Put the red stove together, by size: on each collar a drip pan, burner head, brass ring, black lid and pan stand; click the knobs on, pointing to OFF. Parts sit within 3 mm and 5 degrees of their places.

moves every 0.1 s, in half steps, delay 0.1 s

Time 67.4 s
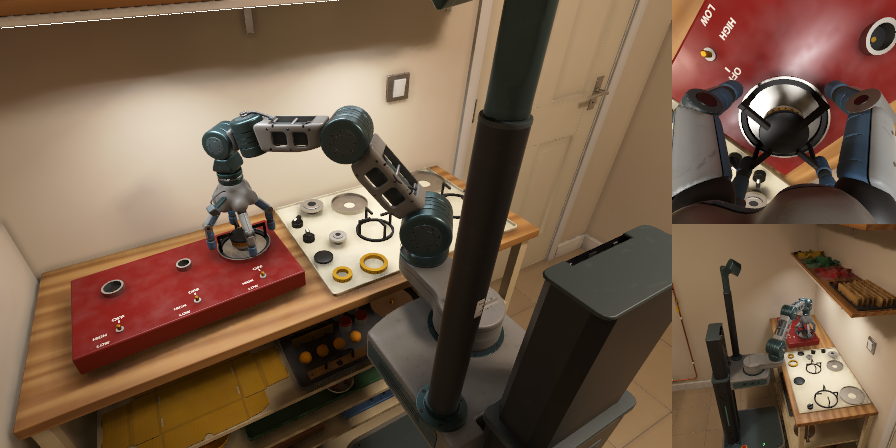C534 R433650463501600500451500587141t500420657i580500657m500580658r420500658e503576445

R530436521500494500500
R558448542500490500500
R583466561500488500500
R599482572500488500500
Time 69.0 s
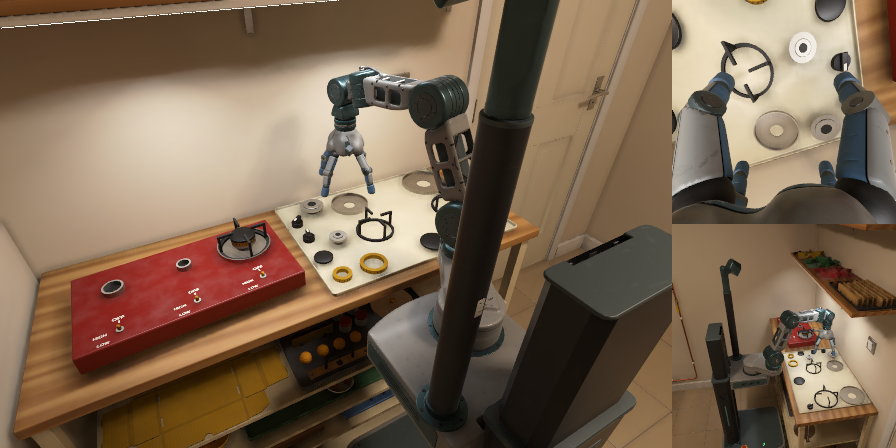C534 R505639515500600500423500563160t500408657i593500657m500593658r407500658e552566461

R604518576502484499500e540520535
R604520576500484500500
R605522577500484500500
R602524577502484499500
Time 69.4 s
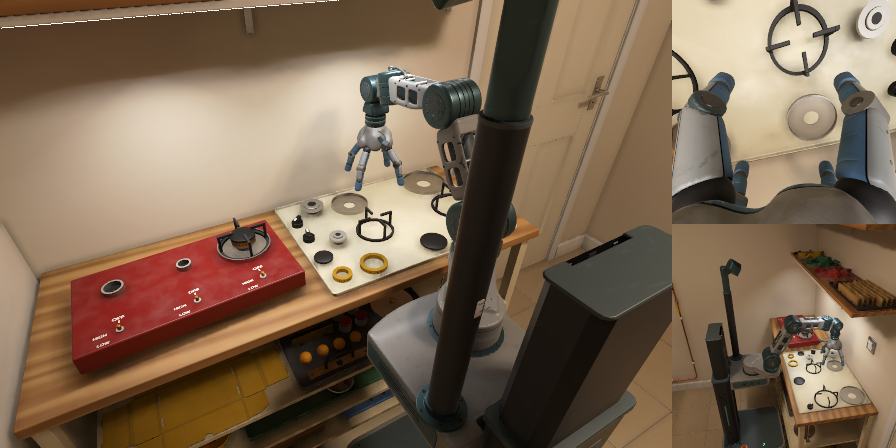C534 R527643531500600499416500554160t500408657i593500657m500593658r407500658e560570468

R601524575502484499500
R603526574502486499500
R604530576502488499500
R599532572502488499500
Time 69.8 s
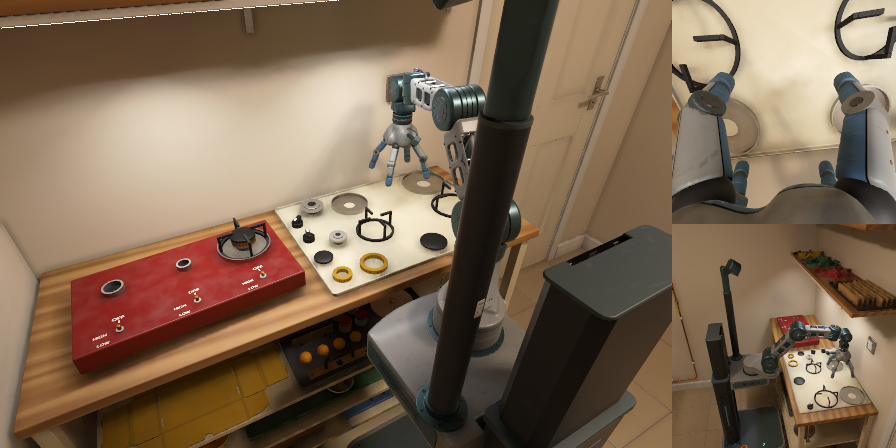C534 R546648545500600499410500544160t500408657i593500657m500593658r407500658e567576478

R590532566502488499500
R575530557502488499500
R558528547503490500500
R539526534503494500500
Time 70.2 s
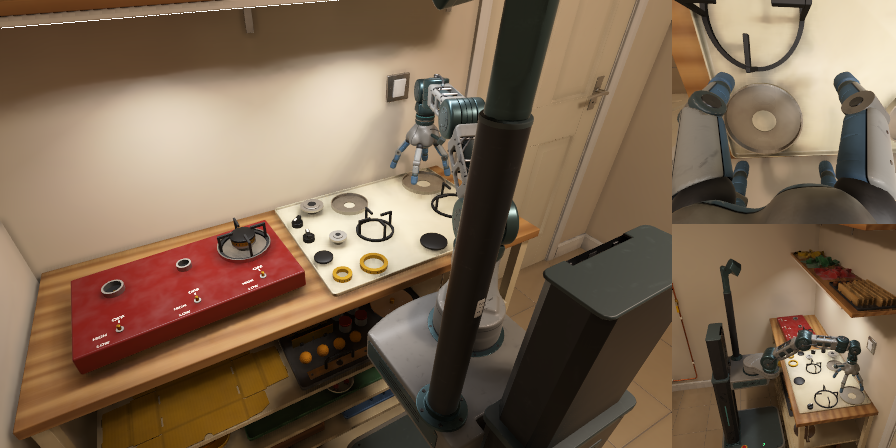C534 R568655561500600499406500535160t500408657i593500657m500593658r407500658e574587489

R525524521
R513516511
R504506505
R501500502500500500500
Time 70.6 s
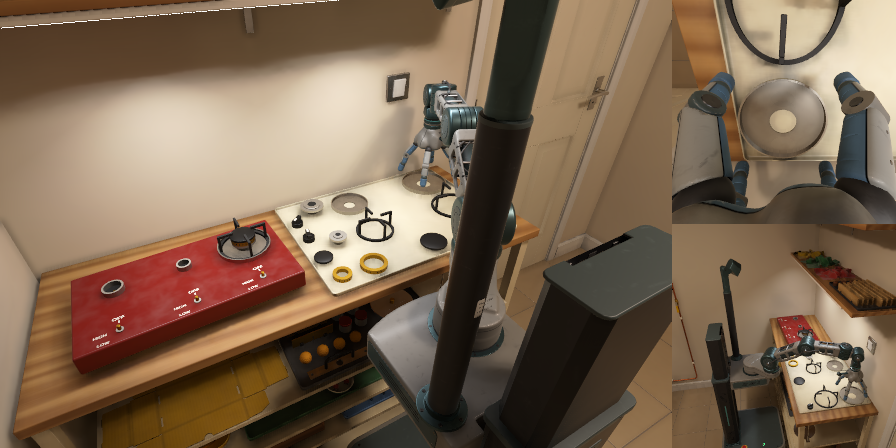C534 R575660566500600500405500532160t500408657i593500657m500593658r407500658e576593494

hold
hold
R493516510
R488530521
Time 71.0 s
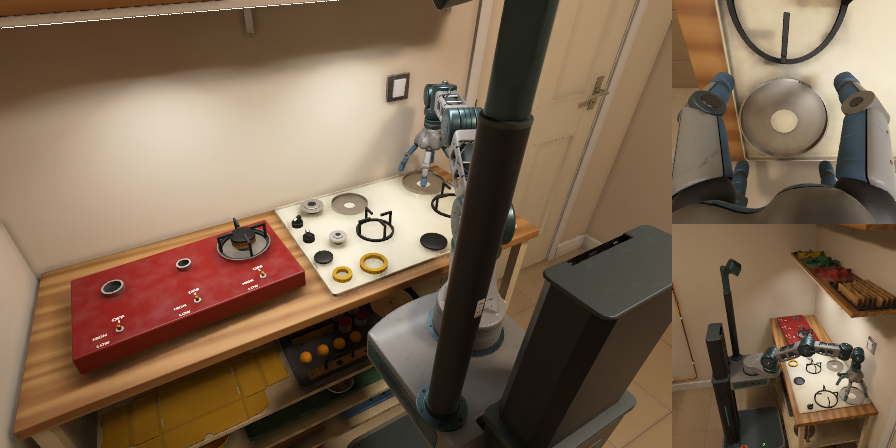C534 R575660566499600500405500532160t500408657i593500657m500593658r407500658e576593494

R488542518
R496544508t500501500i499500500m500499500r501500500
R500536500t500508503i487500504m500489504r512500504
R500526500t500502500i498500500m500498500r502500500
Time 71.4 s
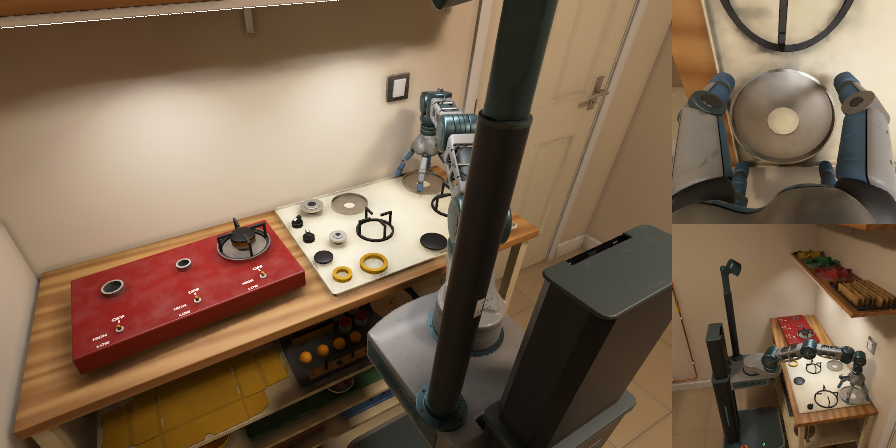C534 R573667569500600500405500532160t500408657i593500657m500592658r407500658e575599497

R500512500t500510503i484500504m500485504r515500504
R500504500t500518504i472500505m500473505r527500505
Rm500474505
Ri472500505m500474505r527500505
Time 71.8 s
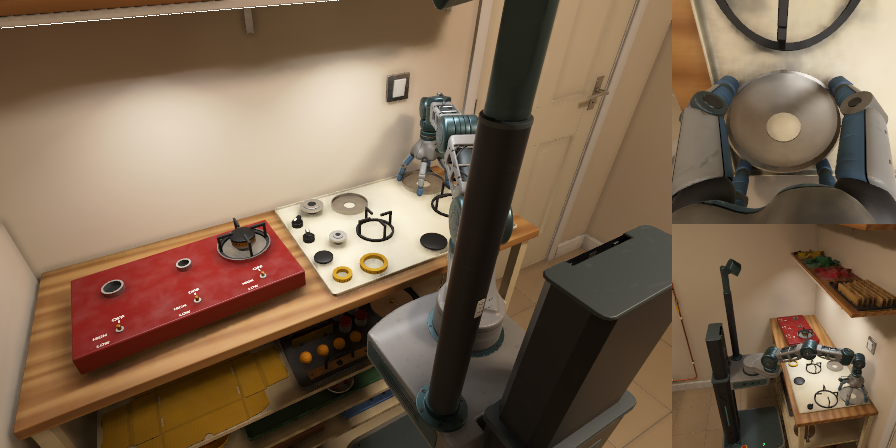C534 R573671569500600500405500532151t500414659i585500659m500584660r415500660e575599497

Rt500534504i447500502m500449502r552500502
Rt500551501i423500492m500424492r577500492
Rt500552500i421500490m500423491r578500491
Rt500552500m500422491r579500491
Ri421500490
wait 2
R496480495
R492456489e499478488
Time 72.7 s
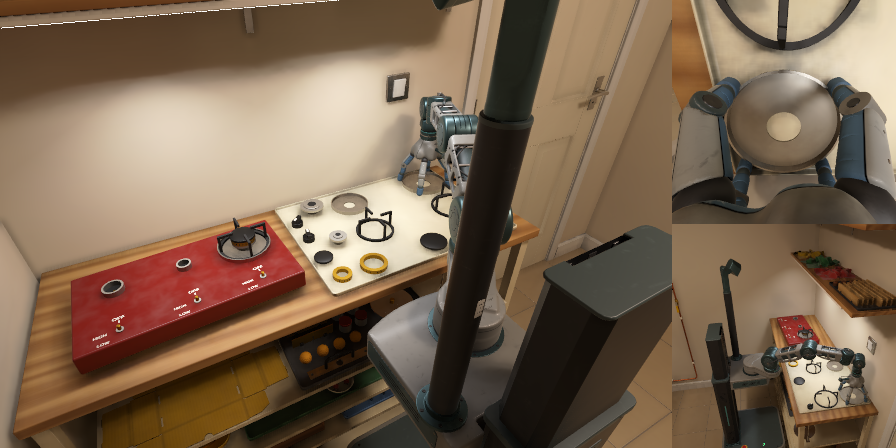C534 R573671569499600500405499532149t500415659i584500660m500584661r416500660e575599497

R473434470e495452472
R454428450e490432453
R435432431e486422439
R425442421e482426431
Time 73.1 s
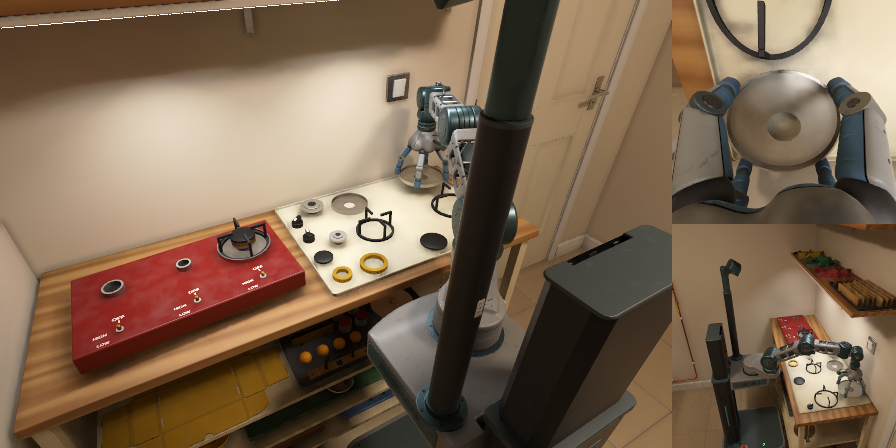C534 R568660564500600500405499532149t500415659i584500660m500584661r416500660e574590491

R422452416e480434431
R421458414e481444432
R420462412e482450434
R418466411e483458438
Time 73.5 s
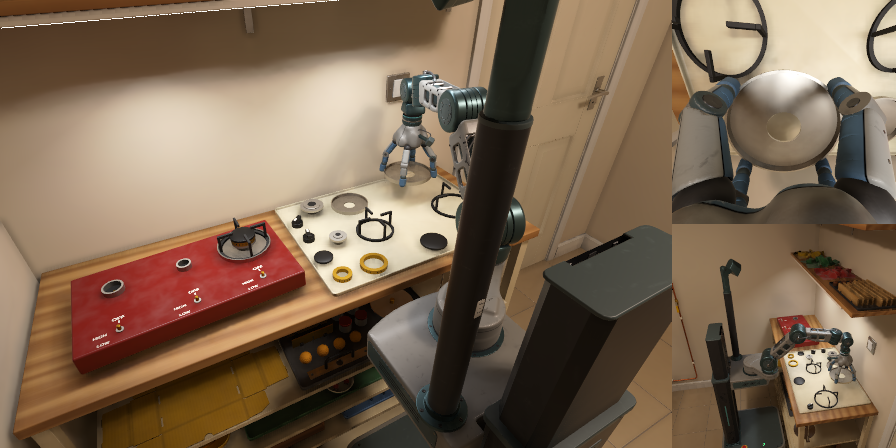C534 R552649547500600501405500532149t500415659i584500660m500584661r416500660e570575476

R416470410e482466441
R416472410e483472446
R417474412
R418476414
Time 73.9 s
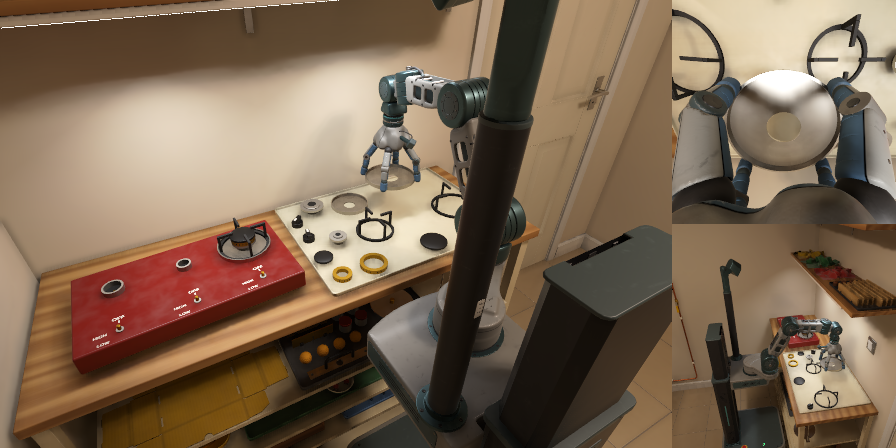C534 R535643528500600501405500532149t500415659i584500660m500584661r416500660e566567463

R423480417
R432482426
R444486439
R453490452
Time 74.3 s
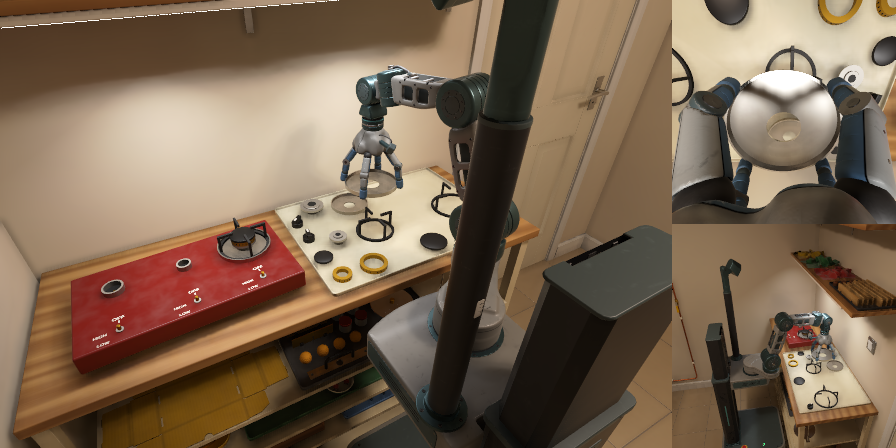C534 R519638511500600501405500532149t500415659i584500660m500584661r416500660e563563454

R465492466
R477494475m501423491r578500491
R489498488
hold
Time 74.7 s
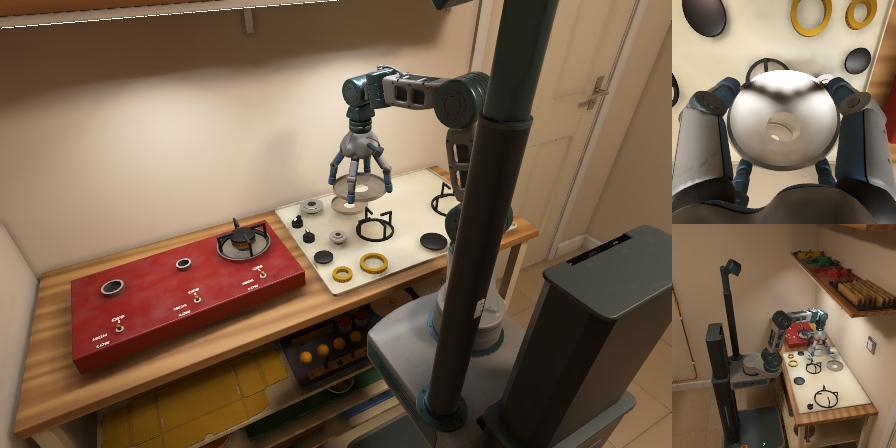C534 R512636503500600500405500532149t500415659i584500660m500584661r416500660e562562451

R500500500
hold
hold
B498500500
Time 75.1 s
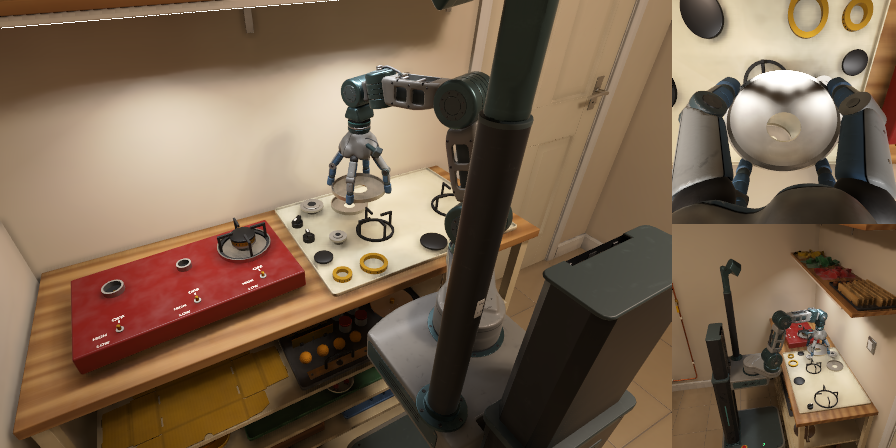C534 R511636502500600500405500532149t500415659i584500660m500584661r416500660e562562451

B491500500
B480500500
B470500500
B461500500
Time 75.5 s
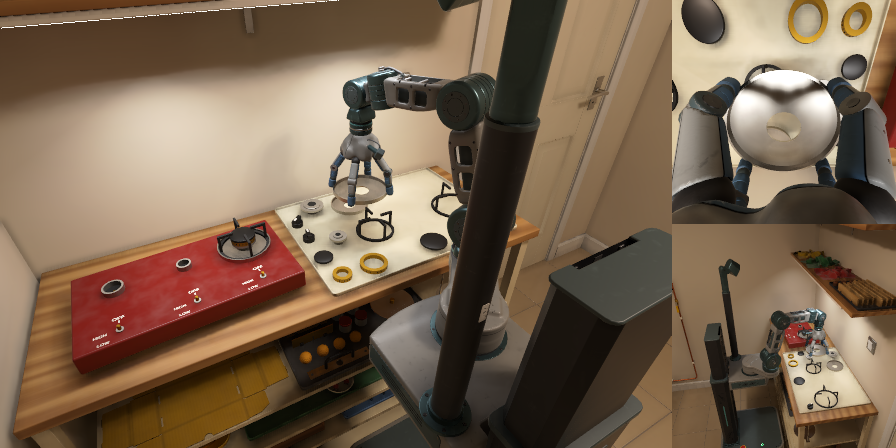C534 R513637499500600500405500532149t500415659i584500660m500584661r416500660e563562447

R500498500 B453500500
B446500500
Rt500552500m501424491 B440500500
B436500501
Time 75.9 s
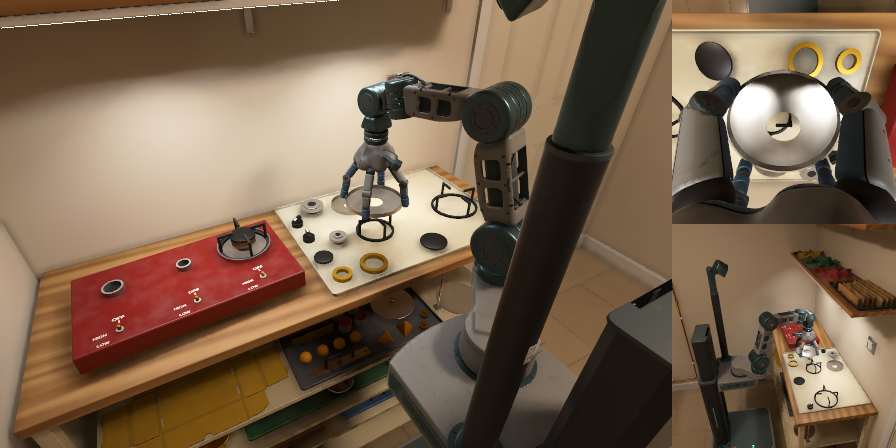C534 R522636481500600500405500532149t500415659i584500660m500584661r416500660e572562429

B433500501
B433500500
B434500500
B436500500
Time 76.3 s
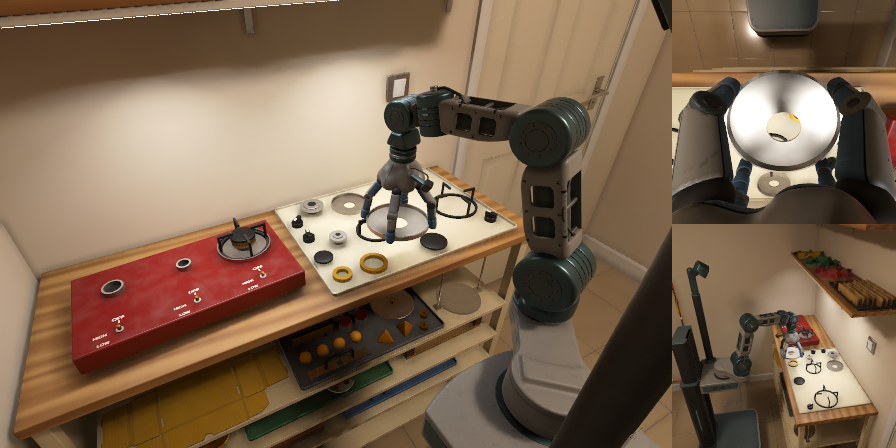C534 R535636455500600500405500532149t500415659i584500660m500584661r416500660e585562404

B439500500
Rt500553500m501424491 B445500500
Rm501424491 B452500500
Rm501424491 B461500500
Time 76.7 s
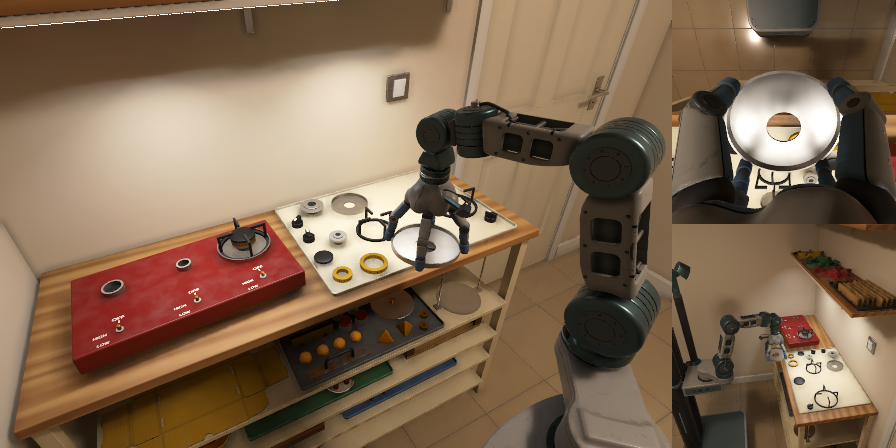C534 R546636434499600500405499532149t500415659i584500660m500584661r416500660e597562380

Rm501424491 B470500500
Rm501424491 B479500500
Rm501424491 B489500500
Rm501424491 B497500504
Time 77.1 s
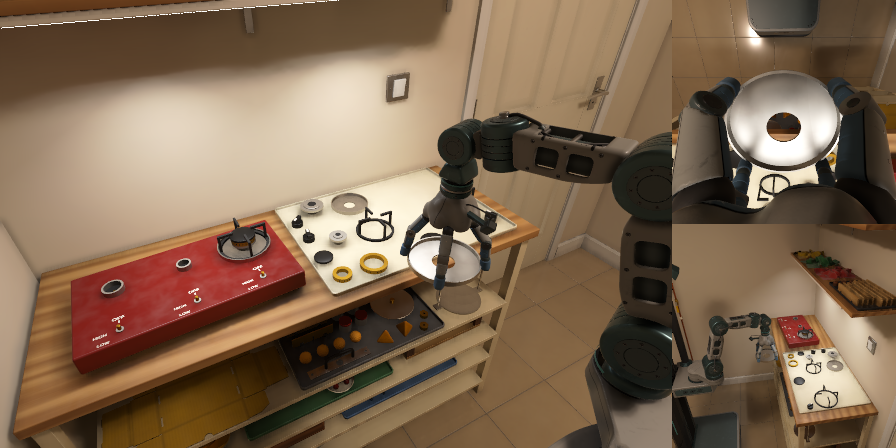C534 R554636419499600500405499532149t500415659i584500660m500584661r416500660e604562367

R500502503499500498500m501424491 B501500514
R500500500m502424491 B502500528
R498498497m502424491 B502500542
R496498498m502424491 B502500553
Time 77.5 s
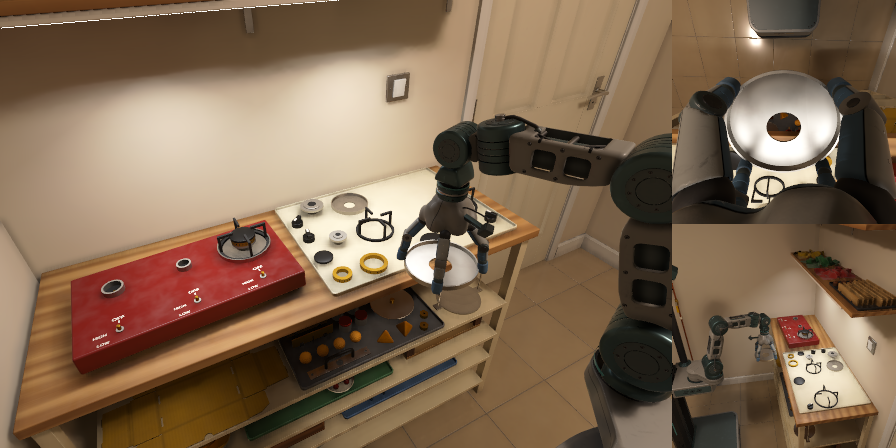C534 R549636416500600500404500528149t500415659i584500660m500584660r416500660e601562367

Rm502424491 B503500562
R497500499m502424491 B503500569
Rm502424492 B503500573
Rm502424492 B503500575
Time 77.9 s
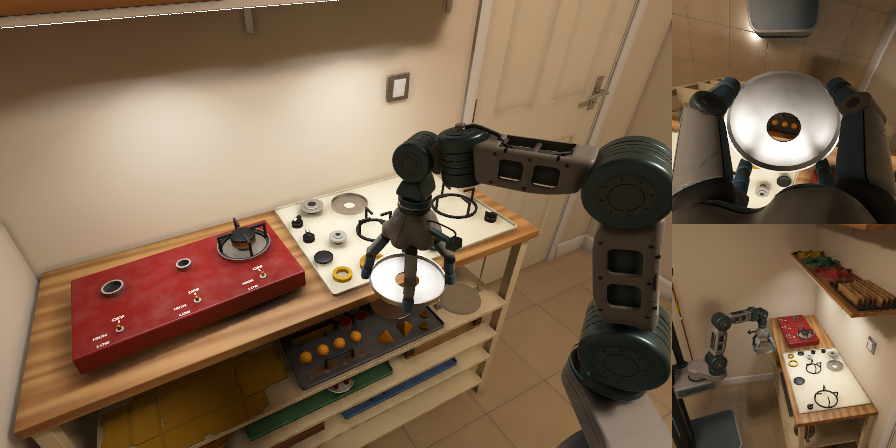C534 R528636403500600500401500511149t500415659i584500660m500584661r416500660e588562365

Rm502424492 B504500574
Rm502424492 B504500571
Rm502424492 B503500565
Rm502424492 B502500556
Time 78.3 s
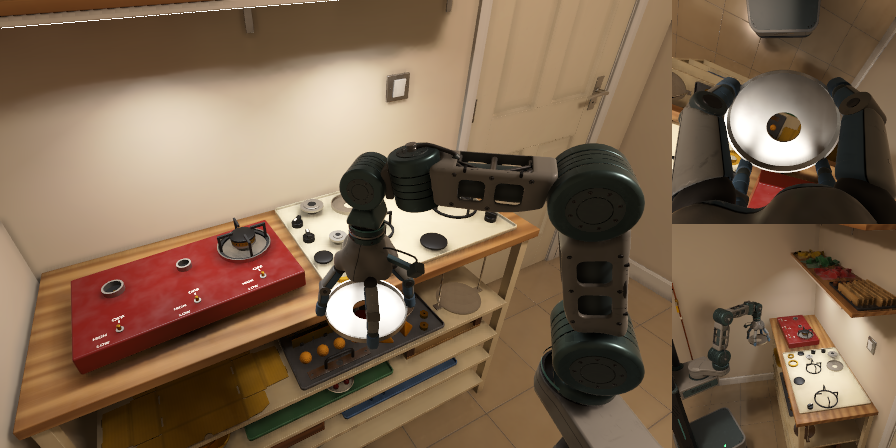C534 R506636383500600500401500488149t500415659i584500660m500584661r416500660e574562359

Rm502425492 B502500545
R502500502m502425492 B501500532
Rm502425492 B501500519
R502498502m502425492
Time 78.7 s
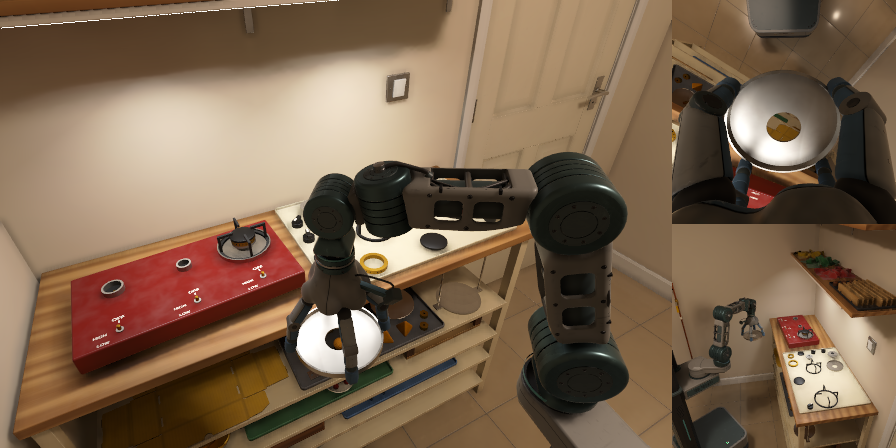C534 R495636368500600500403500474149t500415659i584500660m500584661r416500660e565562353

R502500504m502425492
Rm502425492
R500498500m502425492
Rm502425492
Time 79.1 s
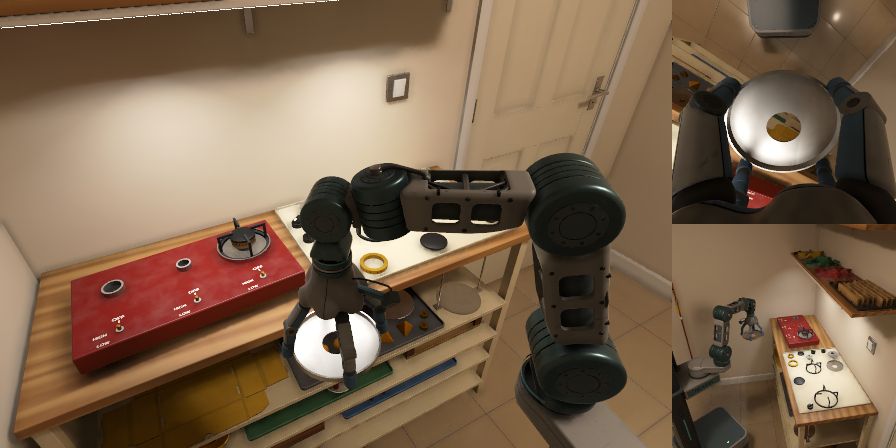C534 R495637367500600500404500473149t500415659i584500660m500584661r416500660e565562353

Rm502425492
Rm502425492
Rm502425492
Rm502425492
Rm502425492
Rm502425492
Rm502425492 B505500500
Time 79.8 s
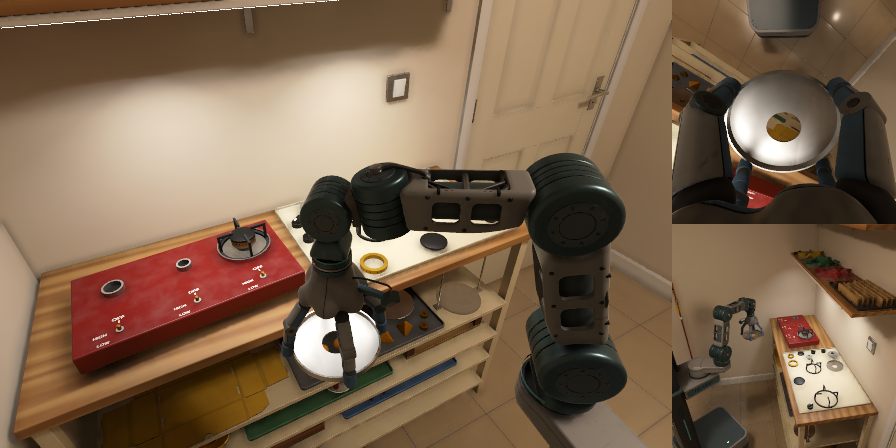C534 R494636367500600500404500473149t500415659i584500660m500584661r416500660e565562353

Rm502425492 B515500500
Rm502425492 B529500500
Rm502425492 B542500501
Rm502425492 B552500501
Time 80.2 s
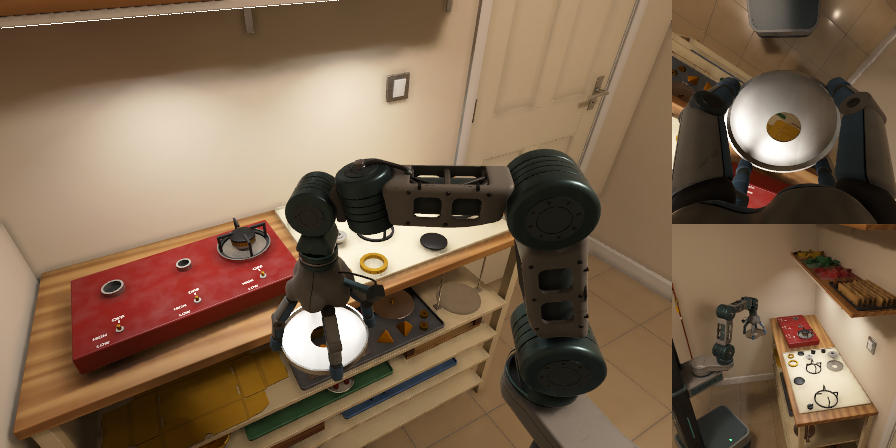C534 R487636371500600500404500473149t500415659i584500660m500584661r416500660e559562356

Rt500554500m502425492 B557500501
Rm502425492 B560500501
Rm502425492 B559500501
Rm502425492 B555500501
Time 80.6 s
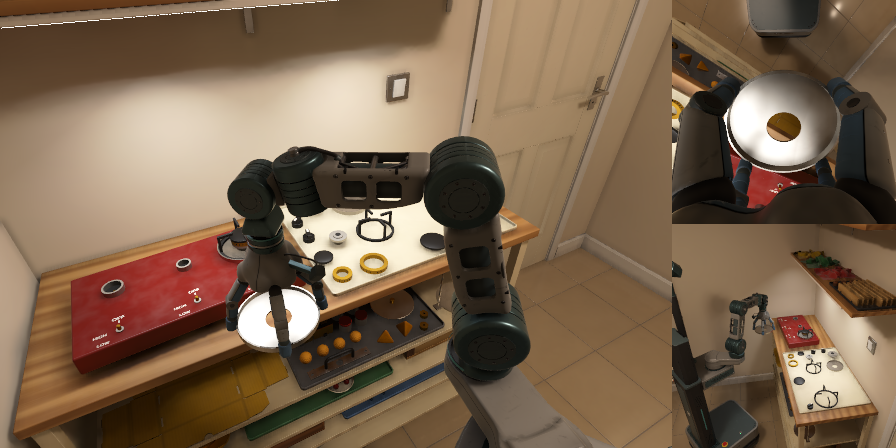C534 R465636383500600500404500473149t500415659i584500660m500584660r416500660e538562367

Rm502425492 B548500500
Rm503425492 B538500500
Rm503425492 B524500500
Rm503425492 B511500500
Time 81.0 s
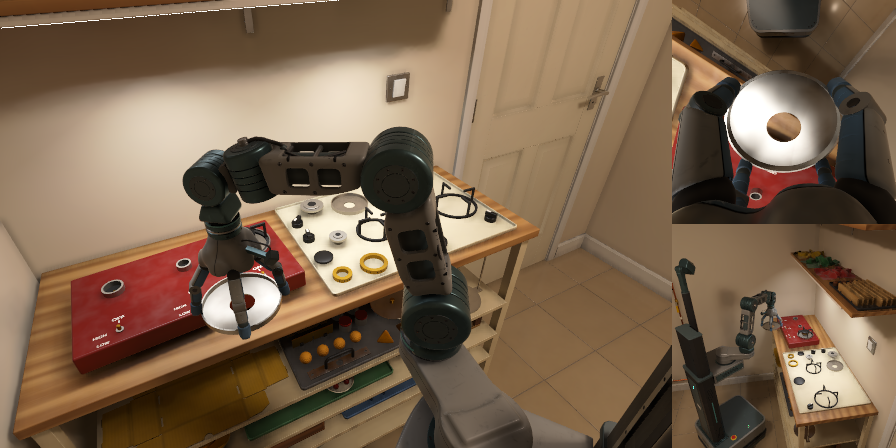C534 R447637392501600500404500473149t500415659i584500660m500584660r416500660e519562378

Rm503425492 B505500494
Rm503425492 B509500482
Rm503425492 B517500467
R498502504m503425492 B524499455
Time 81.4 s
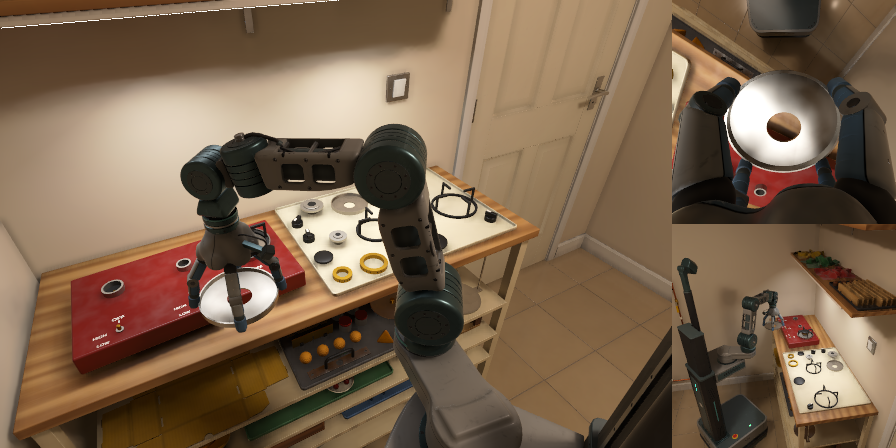C534 R446636398500600500403500476149t500415659i584500660m500584660r416500660e516562381

R500500504m503425492 B530499445
Rm503426492 B535498437
Rm503426492 B539498431
R500500502m503426492 B541497426
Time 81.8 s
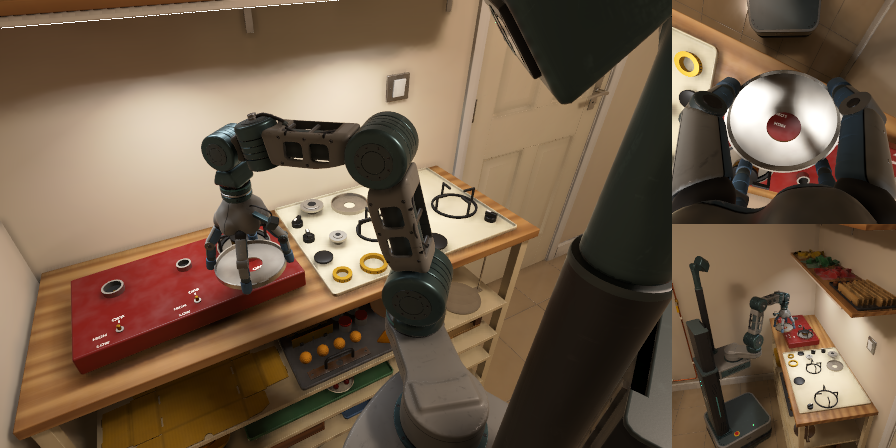C534 R449636425500600500400500493149t500415659i584500660m500584660r416500660e515562394

Rm503426492 B542497426
Rm503426492 B541497427
Rm503426492 B539497432
Rm503426492 B536498437
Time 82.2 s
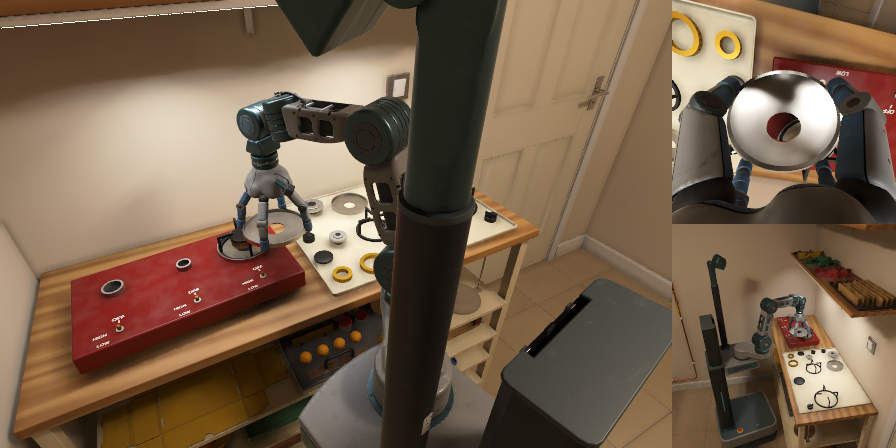C534 R458636458500600500401500516149t500415659i584500660m500584660r416500660e516562414

Rm503426492 B531498446
Rm503426492 B525498455
Rm503426492 B519499467
Rm503426492 B512499482
